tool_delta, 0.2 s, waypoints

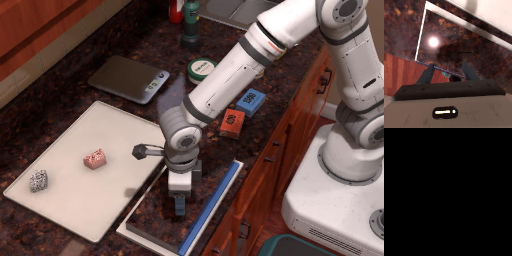R -8 897 658, 1 100 1, 2 -1 100, 69. Camera 996, 1 71 70, 100 -2 0

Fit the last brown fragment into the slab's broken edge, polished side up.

R499500476501500500500
